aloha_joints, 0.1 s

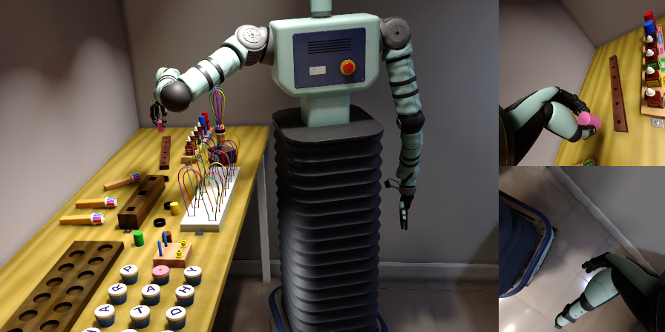R joints -10 13 -1 43 35 -50 17, 56 -334 555, -67 24 -70, 64 -27 -72, 81, tips 13 -10 103, 18 89 104, 3 90 105. L joints -47 56 34 127 62 -73 64, 221 548 1008, 0 0 -100, -81 -59 0, 19, tips 13 -22 105, 20 -54 105, 6 -54 105. Torso joints 372. Base. Camera -1722 484 1588, 92 -12 -37, -15 -99 -6
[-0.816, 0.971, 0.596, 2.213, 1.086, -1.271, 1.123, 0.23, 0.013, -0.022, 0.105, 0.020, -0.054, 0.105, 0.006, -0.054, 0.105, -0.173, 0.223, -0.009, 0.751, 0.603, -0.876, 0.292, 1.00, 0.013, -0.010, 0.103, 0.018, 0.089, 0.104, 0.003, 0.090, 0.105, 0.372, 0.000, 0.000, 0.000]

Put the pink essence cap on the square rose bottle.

[-0.840, 0.953, 0.614, 2.230, 1.084, -1.262, 1.113, 0.04, 0.014, -0.034, 0.102, 0.019, -0.048, 0.104, 0.005, -0.050, 0.103, -0.184, 0.225, -0.010, 0.758, 0.608, -0.866, 0.282, 1.00, 0.013, -0.010, 0.103, 0.018, 0.089, 0.104, 0.003, 0.090, 0.105, 0.372, 0.054, -0.004, -0.082]
